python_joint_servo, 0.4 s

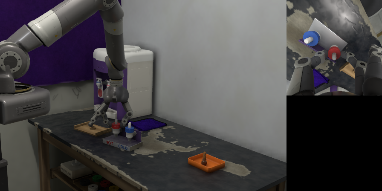R joints 31 50 39 109 -61 45 -99, 572 0 95, 0 0 -100, -59 81 0, 33, tips 0 -29 175, 30 110 168, 0 27 177, -30 112 167. Torso joints 831. Base. Camera -641 -1147 635, 75 61 -24, 64 -77 2
arm.servo_j([0.541, 0.873, 0.673, 1.908, -1.073, 0.788, -1.732])
arm.gripper.move(0.033)
arm.move_thumb(0.000, -0.029, 0.175)
arm.move_index(0.030, 0.110, 0.168)
arm.move_middle(0.000, 0.027, 0.177)
arm.move_ring(-0.030, 0.112, 0.167)
torso.move(0.831)
base.move(0.000, 0.000, 0.000)

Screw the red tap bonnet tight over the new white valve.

arm.servo_j([0.446, 0.822, 0.551, 1.907, -0.912, 0.721, -1.009])
arm.gripper.move(0.018)
arm.move_thumb(0.000, -0.001, 0.163)
arm.move_index(0.030, 0.103, 0.173)
arm.move_middle(0.000, -0.016, 0.156)
arm.move_ring(-0.030, 0.104, 0.173)
